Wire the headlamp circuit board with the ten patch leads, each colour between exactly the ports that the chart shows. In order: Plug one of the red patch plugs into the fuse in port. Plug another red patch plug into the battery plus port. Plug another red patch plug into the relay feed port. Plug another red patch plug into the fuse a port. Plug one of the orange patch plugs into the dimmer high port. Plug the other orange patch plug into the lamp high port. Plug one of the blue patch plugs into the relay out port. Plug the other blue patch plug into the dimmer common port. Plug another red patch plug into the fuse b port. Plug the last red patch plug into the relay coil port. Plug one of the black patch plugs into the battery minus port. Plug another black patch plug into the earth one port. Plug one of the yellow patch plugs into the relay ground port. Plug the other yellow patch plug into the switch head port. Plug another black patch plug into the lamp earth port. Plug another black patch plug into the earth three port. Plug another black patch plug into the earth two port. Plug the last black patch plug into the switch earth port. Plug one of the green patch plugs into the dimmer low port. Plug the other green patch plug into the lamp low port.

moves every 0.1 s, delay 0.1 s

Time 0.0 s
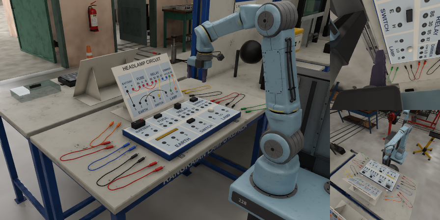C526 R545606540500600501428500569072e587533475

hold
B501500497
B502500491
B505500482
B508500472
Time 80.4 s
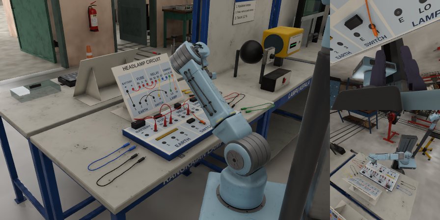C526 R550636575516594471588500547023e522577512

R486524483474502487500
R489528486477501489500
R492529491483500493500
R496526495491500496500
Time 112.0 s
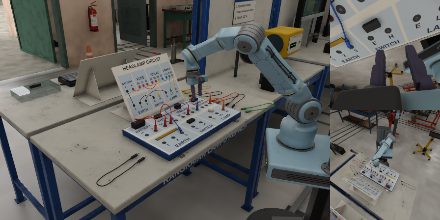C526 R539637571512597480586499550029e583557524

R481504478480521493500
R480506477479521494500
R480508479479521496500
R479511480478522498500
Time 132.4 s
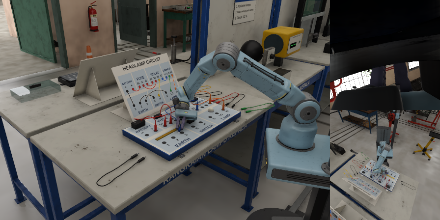C526 R518664539480554418597500477011e566579539

hold
R500487501
R502471503501500500500
R506456510507498499500
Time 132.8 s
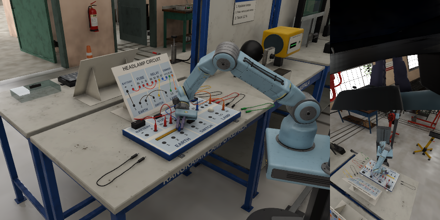C526 R518662539480554418597500476011e567578539

R509450517514496497500e525465485
R515450527522495496500e527464482
R520458534526494495500e527469484
R522468541528493496500e524475486
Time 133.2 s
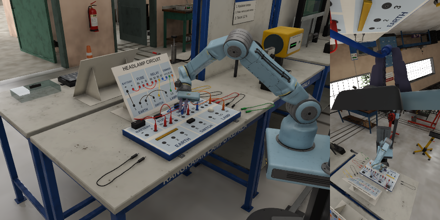C526 R523642547486570430598501481011e577563533

R524477544530493497500e520481486
R525485545530493498500e516485484
R524492546530493498500
R524499547531493499500
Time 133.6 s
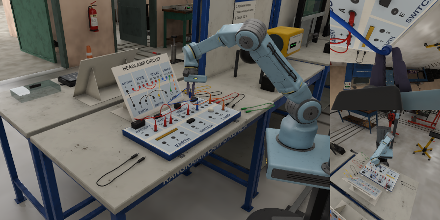C526 R534631565495594465600503491011e586554527

R524505546530493501500
R523509543528493502500
R520513539526494502500
R517517535524495502500
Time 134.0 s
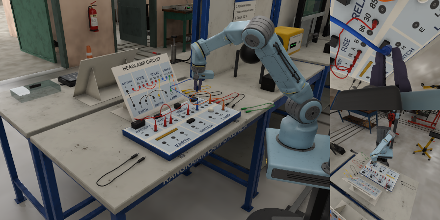C526 R544633585495600507600505503011e590551521

R515520530522495502500
R513524526520496503500
R511526522517496503500
R509528517513497502500
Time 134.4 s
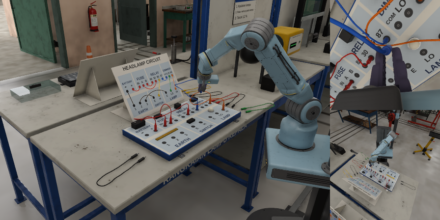C526 R550641599489592538599506513011e588553518

R507530512510498502500
R505528506506499501500
R503523503
R501514501
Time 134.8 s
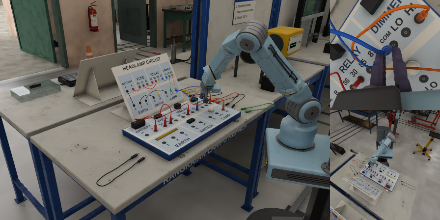C526 R553653604485585550598507517011e585555524

hold
hold
hold
R501502499501500499500
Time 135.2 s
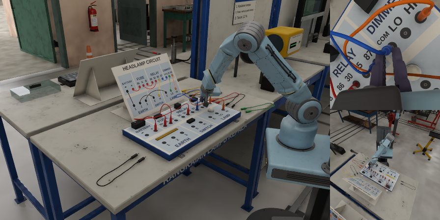C526 R553657604485585551598507518011e584556526

R502505498502500499500
R502510498502500499500
R501513500
R500512500
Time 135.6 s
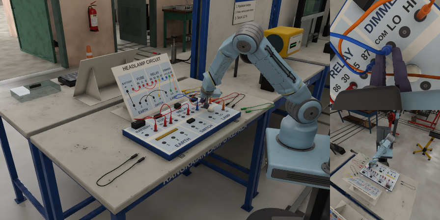C526 R554659604486584552598505518011e582558526

R500509500
hold
hold
hold
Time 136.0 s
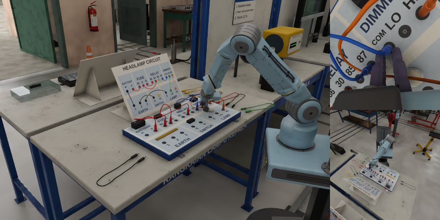C526 R554663604486584553598505518011e581559528

hold
R500506500
R500510500
R500511500
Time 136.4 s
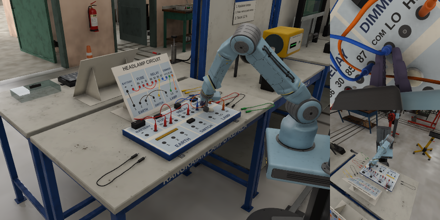C526 R554663604486584553598505518011e581559528

R500511499
R500509499
hold
R500504499
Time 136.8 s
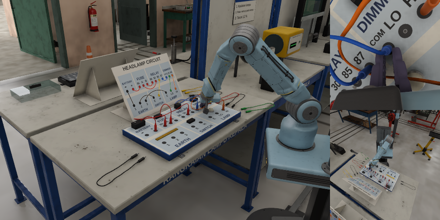C526 R554665604486583554598505518011e580560530

R500501499
hold
R500500499
hold
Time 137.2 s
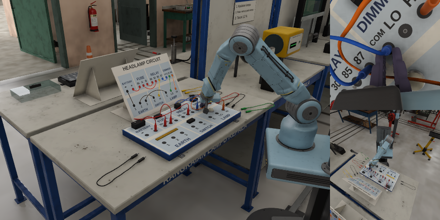C526 R554665604486584553598505518011e580560530

hold
R500500499499500500510
R500500499499500500507
R501500500
hold
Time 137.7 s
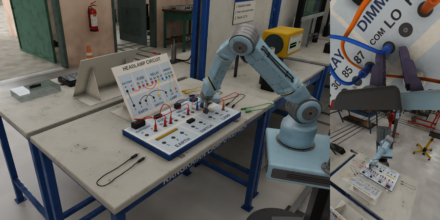C526 R553665604486584552598505518018e580560530

R500499500
R499496498
R499488495
R501477492
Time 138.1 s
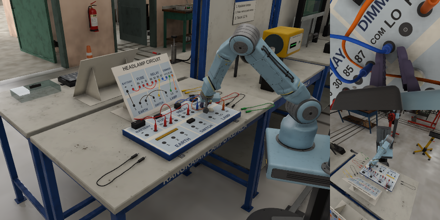C526 R553664603486584552598505518018e580560529

R504467492500502500500
R506457493500507500500
R507453496499512500500e507501458
R510453500498516500500e504504467
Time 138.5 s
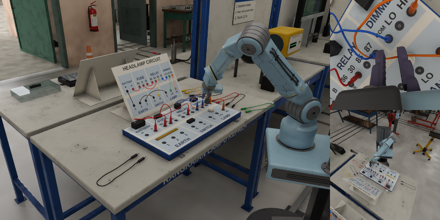C526 R556648600490584553599505511018e584557515

R513457508496520499500e498507481
R514462513494522499500e494507497
R516466520491524501505e492503514
R518472525488524503500
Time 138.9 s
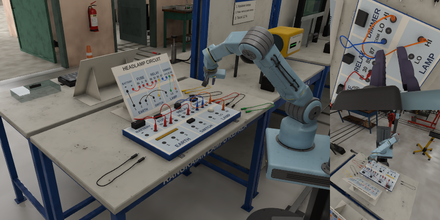C526 R562629603506588546598504480018e585559506

R518479530486524504500
R518487533483523506500
R516494534481521509500
R515500534481518512500e503501561
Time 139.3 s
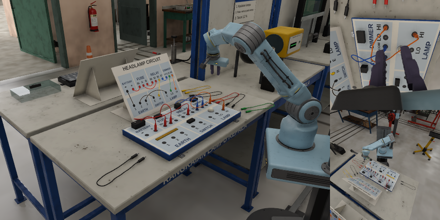C526 R569621616511597522584503446023e583557524

R513506532481515515500e506504560
R511511531481512516500
R510515531482510517500
R509520529482509519500
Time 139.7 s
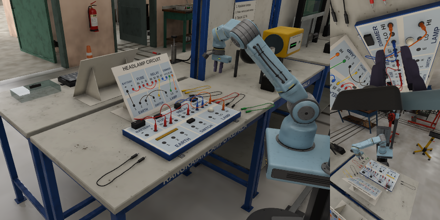C526 R575624630491599493570501429023e586558551

R508525528481508521500
R508531527481506522500
R507537525482504522500
R505546523483503523500
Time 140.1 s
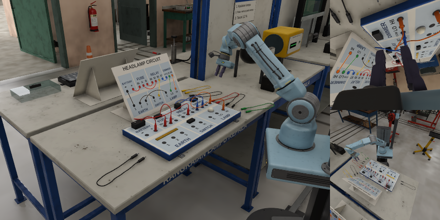C526 R578635642460586469562500421023e594565578

R504551518484502521500
R504551512488502516500e513542543
R503547508493501510500
R500538503
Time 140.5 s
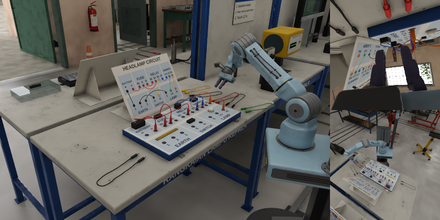C526 R580656649439565454559499420023e603582601

R501528501
R500514500
hold
hold
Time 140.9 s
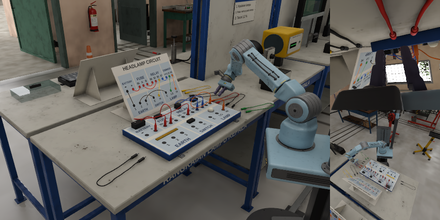C526 R580666650438563454560500420023e603590606

hold
R494502494499500501500
R488505488499499502500
R486508485498499503500
R487509486498499503500
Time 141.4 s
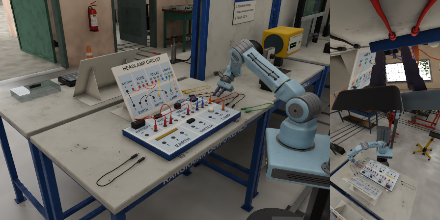C526 R577667647437562453560500420023e601590605

R491511490
R494511493
R497509497
R499507499
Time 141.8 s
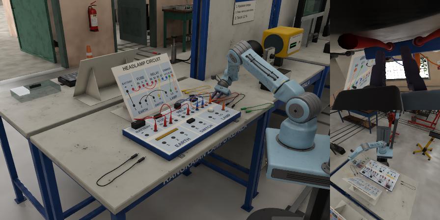C526 R573671643436559451561500421023e599592604

R500504500
hold
R500502500499499500490
R500502500500499500490
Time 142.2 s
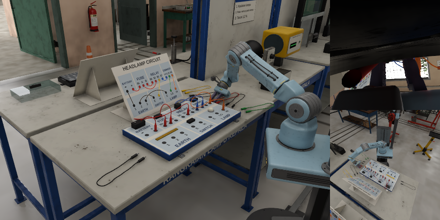C526 R572673642436559451561500421023e598593605

R500502500500500500481
hold
hold
hold
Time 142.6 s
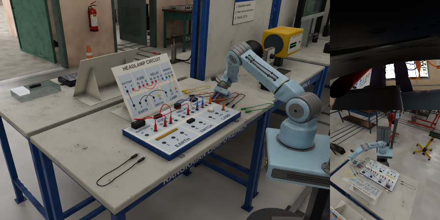C526 R572673642436558450561500421011e599593605

hold
hold
R499492499
R498480497
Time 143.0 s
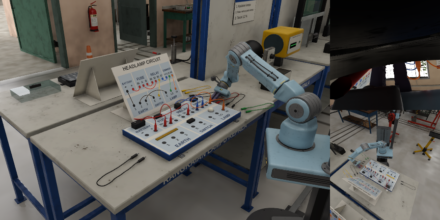C526 R572673642436558450561500421011e599593605

R497462493502498498500
R497451491503495497500e499466478
R496443491504491495500
R494441491506489493500
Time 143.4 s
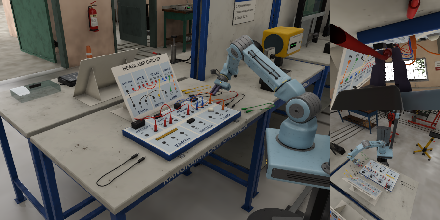C526 R572658640439561450564500423011e599582599

R494439491508487492500
R494439490510485491500
R495439489511484491500
R497439488512483492500
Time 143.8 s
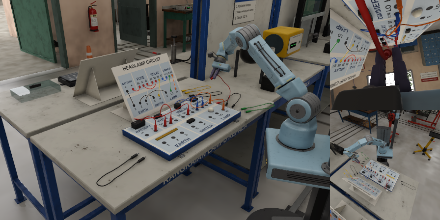C526 R569632636457574448577500437011e601567587

R501439487513483492500
R504440486513483493500e510477475
R510439483514482494500
R517440482515481494500
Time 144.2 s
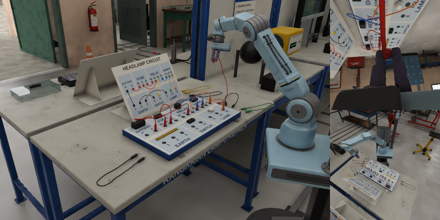C526 R570605630479587456591501458011e605555576

R524442480516481495500
R527447478516481497500
R530453476516482498500
R531458474516482498500
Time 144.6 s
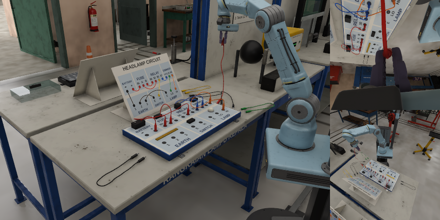C526 R580580621495597475599501485011e616543562

R527461473516483499500
R524461471515483500500
R520462467514484502500
R514462465513485502500
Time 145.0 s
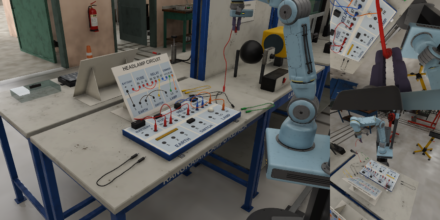C526 R591564611500600496600501508011e633533544

R509462461512486503500
R504465459510488503500
R499472458507491502500
R494481458505494502500
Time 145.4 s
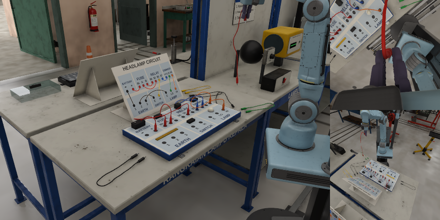C526 R597546593494598516595500532011e651530532

R487491461
R484497463500499500500
R480500467
R479500471
